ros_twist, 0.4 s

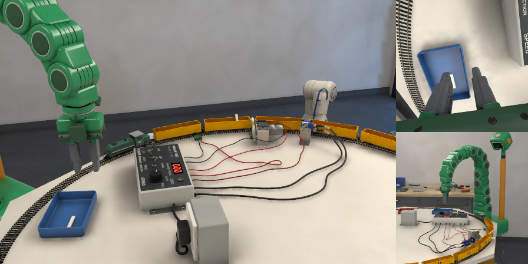R 521 72 114, 3 -4 -100, 82 58 1, 33. Camera 1253 -516 599, -52 74 -41, 83 56 -3

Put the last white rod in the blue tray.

twist: {linear: {x: 0.036, y: 0.223, z: 0.047}, angular: {x: 0.20, y: 0.12, z: 0.03}}
gripper: {position: 0.057}
